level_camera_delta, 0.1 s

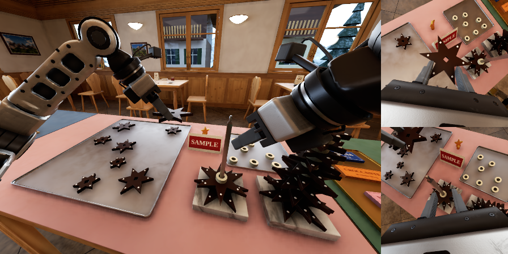R 114 142 220, -30 77 57, 89 0 46, 35. L -77 133 359, 47 84 28, 50 1 -87, 53. Base. Camera 1131, 0 45 89, 100 0 0

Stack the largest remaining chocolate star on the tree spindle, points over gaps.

R513449508500499500500 L519479483500505500490
